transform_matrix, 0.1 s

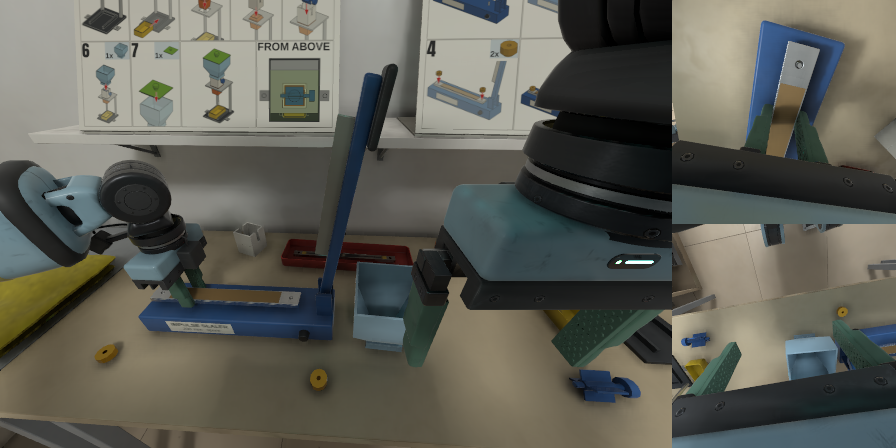R 346 -119 988, 0 0 -100, 0 100 0, 110. L 535 268 820, 1 0 -100, 100 -5 1, 27. Base. Camera 254 0 1156, 84 0 -54, 0 -100 0
right matrix: -1.000 0.000 0.000 0.346 0.000 1.000 0.000 -0.119 0.000 0.000 -1.000 0.988; gripper: 0.110
left matrix: 0.050 0.999 0.012 0.535 0.999 -0.050 -0.002 0.268 -0.001 0.013 -1.000 0.820; gripper: 0.027
base: 0.000 0.000 0.000

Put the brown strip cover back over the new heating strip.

right matrix: -1.000 0.000 0.000 0.346 0.000 1.000 -0.001 -0.120 0.000 -0.001 -1.000 0.988
left matrix: 0.051 0.999 0.012 0.535 0.999 -0.051 -0.002 0.268 -0.001 0.012 -1.000 0.817; gripper: 0.000
